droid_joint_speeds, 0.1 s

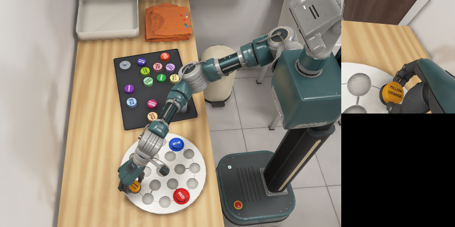R joints 62 6 -74 67 41 -57 30, 632 148 42, 0 0 -100, 84 54 0, 37, tips 15 20 124, 24 73 125, 6 72 125, -10 42 56, -22 42 51. Torso joints 666. Base. Camera 532 599 1232, -5 -54 -84, -99 11 -1

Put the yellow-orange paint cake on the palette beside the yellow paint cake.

[-0.06, -0.02, -0.02, -0.06, -0.04, 0.07, 0.00, 0.76, 0.000, 0.000, 0.000, 0.000, 0.000, 0.000, 0.000, 0.000, 0.000, 0.000, 0.000, 0.000, 0.000, 0.000, 0.000, 0.000, 0.000, 0.000, 0.00]
